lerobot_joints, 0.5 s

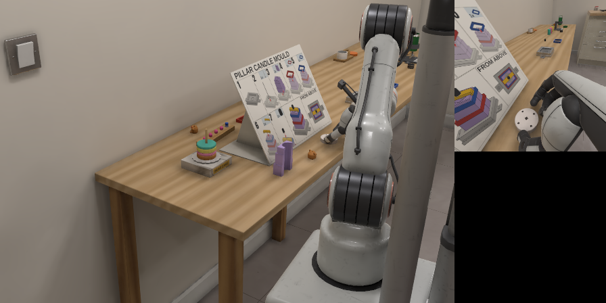R joints 80 28 109 91 25 -71, 323 -636 23, 61 0 -79, -1 -100 -1, 39, tips 21 25 167, 21 108 169, 9 62 105, -14 57 94, -30 55 85. Torso joints 404. Base. Camera -162 971 744, 43 -79 -43, -88 -48 0
{"j1.pos": 79.8, "j2.pos": 27.5, "j3.pos": 108.8, "j4.pos": 91.0, "j5.pos": 25.3, "j6.pos": -71.4, "grip.pos": 29, "thumb_x.pos": 21.2, "thumb_y.pos": 24.8, "thumb_z.pos": 167.5, "index_x.pos": 21.3, "index_y.pos": 108.0, "index_z.pos": 168.7, "middle_x.pos": 8.8, "middle_y.pos": 61.9, "middle_z.pos": 105.4, "ring_x.pos": -14.1, "ring_y.pos": 56.9, "ring_z.pos": 93.9, "little_x.pos": -30.3, "little_y.pos": 55.2, "little_z.pos": 84.7, "t1.pos": 403.7, "forward.pos": 0.0, "left.pos": 0.0, "turn_left.pos": 0.0}

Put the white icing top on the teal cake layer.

{"j1.pos": 79.0, "j2.pos": 29.1, "j3.pos": 108.7, "j4.pos": 96.6, "j5.pos": 24.9, "j6.pos": -76.3, "grip.pos": 28, "thumb_x.pos": 21.1, "thumb_y.pos": 25.7, "thumb_z.pos": 165.4, "index_x.pos": 21.4, "index_y.pos": 106.4, "index_z.pos": 166.1, "middle_x.pos": 8.8, "middle_y.pos": 61.9, "middle_z.pos": 104.8, "ring_x.pos": -14.0, "ring_y.pos": 57.1, "ring_z.pos": 93.4, "little_x.pos": -30.0, "little_y.pos": 55.3, "little_z.pos": 84.7, "t1.pos": 403.5, "forward.pos": 0.0, "left.pos": 0.1, "turn_left.pos": 0.0}
